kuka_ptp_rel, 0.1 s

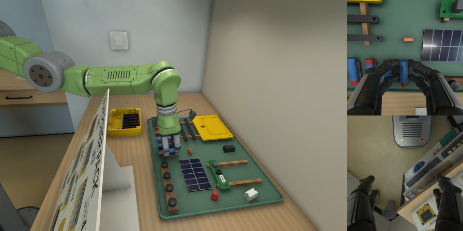R joints -20 -45 93 71 106 164 36, 377 -91 962, 0 0 -100, 0 100 0, 126, tips 18 -74 147, 18 74 147, -18 74 147, -18 -74 147. L joints 30 20 33 43 144 109 -112, 556 475 825, 9 8 -99, 68 -73 0, 14, tips 18 12 148, 18 -18 148, -18 -19 147, -18 15 147. Torso joints 722. Base. Camera 815 51 1237, -45 75 -49, 84 54 5

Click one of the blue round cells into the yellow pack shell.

L: PTP_REL {A1 -0.06, A2 0.27, A3 -0.10, A4 -0.17, A5 -0.01, A6 -0.01, A7 0.06}
L: GRIP(0.0)
L: SET_thumb({thumb_x 0.0, thumb_y -4.1, thumb_z -2.1})
L: SET_index({index_x 0.0, index_y 6.0, index_z -3.0})
L: SET_middle({middle_x 0.0, middle_y 4.9, middle_z -2.9})
L: SET_ring({ring_x 0.0, ring_y -5.4, ring_z -3.1})
